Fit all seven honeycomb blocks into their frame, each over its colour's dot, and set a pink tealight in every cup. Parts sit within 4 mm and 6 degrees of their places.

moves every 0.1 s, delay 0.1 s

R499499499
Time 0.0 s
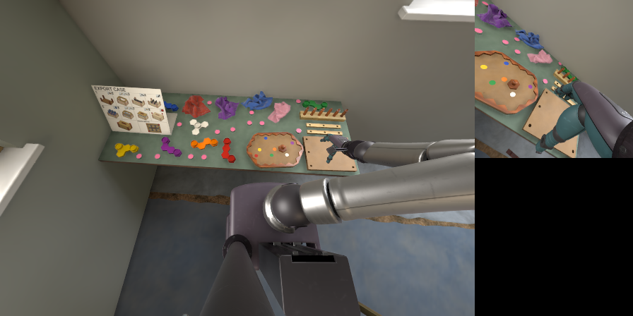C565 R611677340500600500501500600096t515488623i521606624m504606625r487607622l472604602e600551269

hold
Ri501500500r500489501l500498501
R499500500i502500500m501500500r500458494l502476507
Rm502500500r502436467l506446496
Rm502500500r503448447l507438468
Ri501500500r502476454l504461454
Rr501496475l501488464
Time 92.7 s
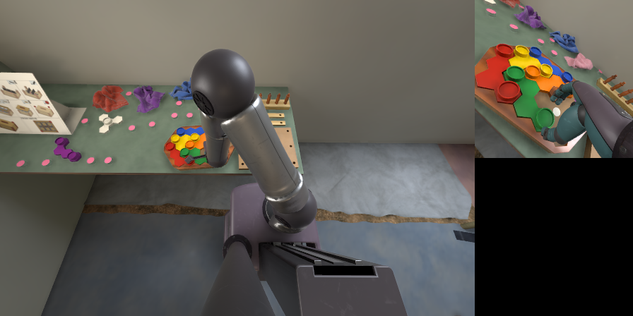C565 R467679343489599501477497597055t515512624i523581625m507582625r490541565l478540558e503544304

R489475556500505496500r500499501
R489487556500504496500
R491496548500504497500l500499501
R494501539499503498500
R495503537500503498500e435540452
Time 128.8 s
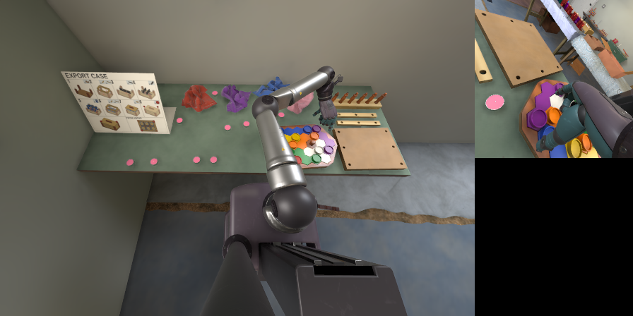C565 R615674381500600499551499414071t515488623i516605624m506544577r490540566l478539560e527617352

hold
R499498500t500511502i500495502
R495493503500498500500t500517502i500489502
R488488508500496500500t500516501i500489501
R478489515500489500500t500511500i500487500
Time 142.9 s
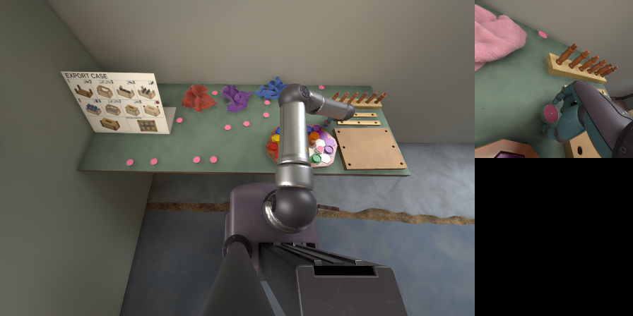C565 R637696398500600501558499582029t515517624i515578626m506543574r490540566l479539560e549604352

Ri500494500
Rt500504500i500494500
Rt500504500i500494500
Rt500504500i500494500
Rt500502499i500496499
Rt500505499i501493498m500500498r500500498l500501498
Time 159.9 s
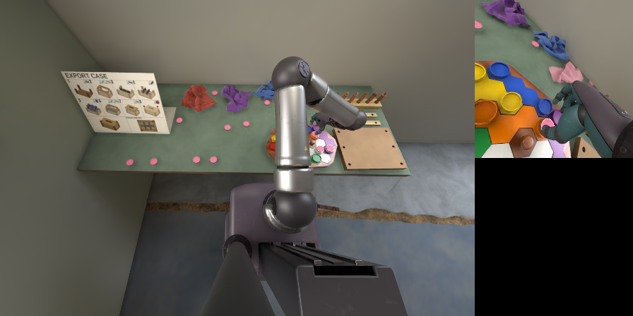C565 R595673374500600500480500598031t515515624i515578625m507543574r490540566l479539559e530575344

R436494515500498500500e448484481
R435497515e450487479
R435498516500498500500e451489477
R435499516500498500500e454490475
R436499516500498500500e457492474
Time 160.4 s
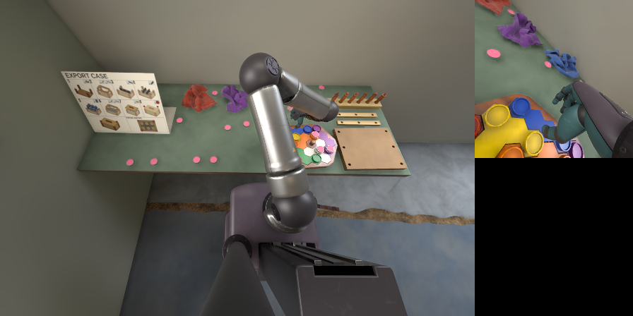C565 R570671381500600500478500598031t515515624i515578625m507543574r490540566l479539559e509569335

R436499516500498500500e461493474
R436500516e463495473
R436501516500498500500e466497474
R436504516500498500500e468500475
R437507516501498500500e472504479
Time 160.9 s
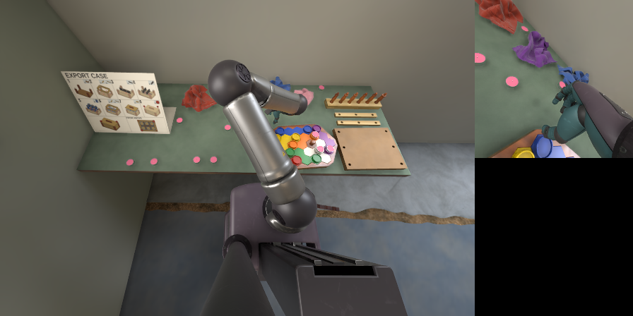C565 R543671388500600499475501597031t515515624i515578625m507543574r490540566l479539559e493567323

R439513515501498501500e473509483
R444524513501498501500
R452534512500498500500
R468538508
R483536503
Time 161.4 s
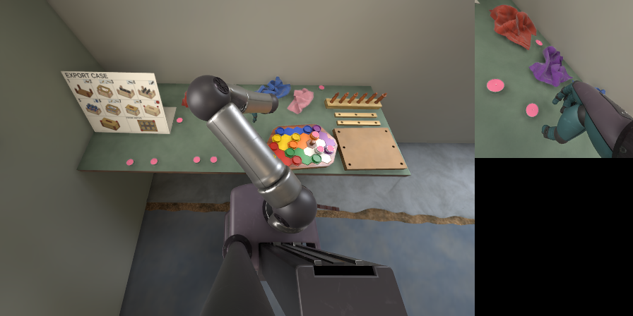C565 R517682395500600500472500596031t515515624i515578625m507543574r490540566l479539559e483574320

R495524500
hold
hold
hold
hold
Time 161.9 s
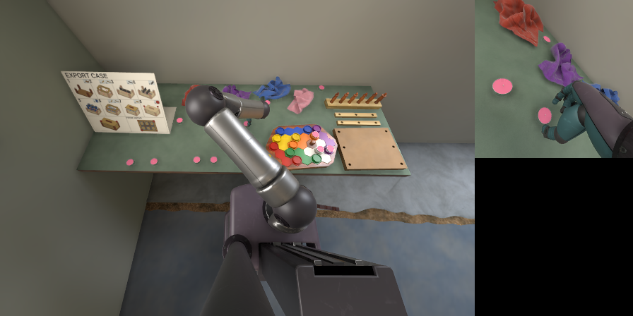C565 R516689395500600500472500596031t515515624i515578625m507543574r490540566l479539559e482579322

hold
R501505500
R500512501
R500518501500500501500
R501519500
R501514499
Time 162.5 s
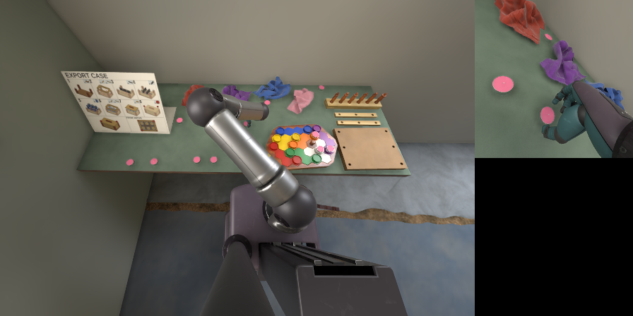C565 R516694396500600500472500596031t515515624i515578625m507543574r490540566l479539559e481583324

R501509499
hold
hold
hold
Rt500505500i500495500
hold
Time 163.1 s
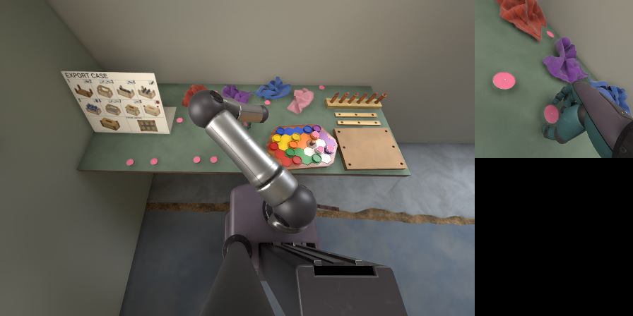C565 R516696396499600500472500596031t515515624i515578625m507543574r490540566l479539559e481585324

Rt500505500
Rt500504500i500496500
Rt500504500i500496500
Rt500504500i500496500
Rt500499500i499500500
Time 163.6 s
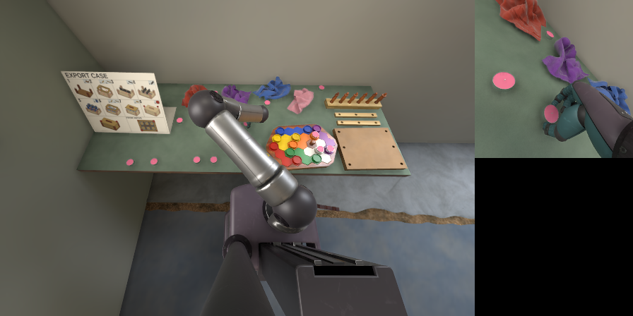C565 R516696396500600500472500596021t515522624i515572625m507543574r490540566l479539559e481585324

Rt500504499i500496499m500500499r500500499
Rt500505499i501495499m500500497r500500497l500500498
Rt500506499i501494499
Rm500500497r500500497l501500497
Rm500500497r500500497
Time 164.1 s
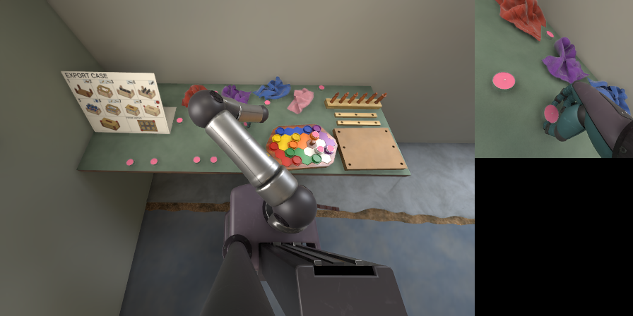C565 R516696396499600500472500596020t515522624i515570625m507543570r490540563l479539557e481585324

Rm500500497l501501498
Rm500500497r500501498l500501498
R501497499
R501486499
R502472498m500501499r499501498l500500499
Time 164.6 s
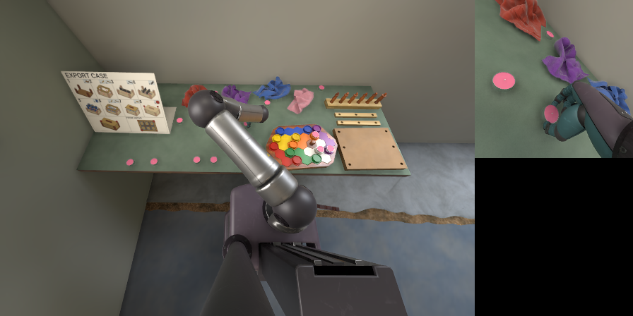C565 R516695396499600500472500596020t515522624i515570625m507543567r490541560l479540554e481584324

R507455495e505466485
R514445491
R526445482
R537452475
R548465467500499500500
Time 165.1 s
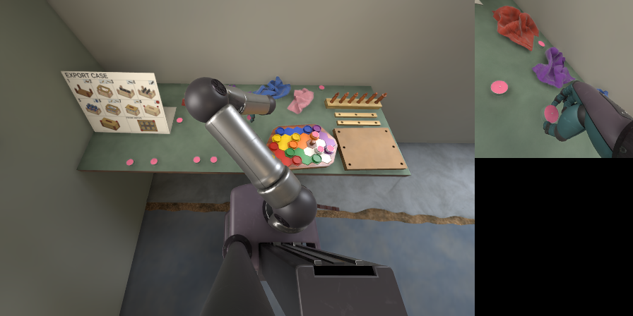C565 R525673390500600500472500596020t515522624i515570625m507544566r490541559l478540554e486568317

R554476464e521479502
R557486462e522488510
R559492461500500500500e525494516
R560497461e529497521
R560499461e533500524
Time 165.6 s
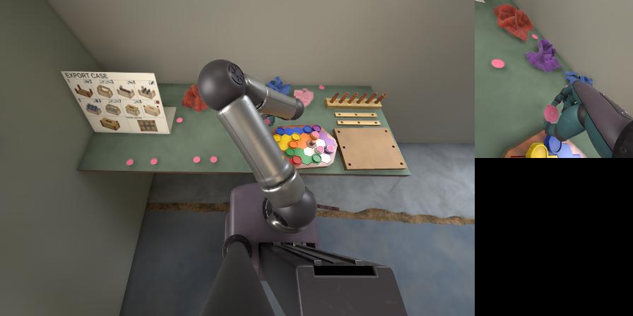C565 R546668375500600501472499596020t515522624i515570625m507544566r490541559l478540554e496562321

R559500461e537502527
R559500461e541504528
R559500460e545506528
R559500461e550508527
R560501460e554510526
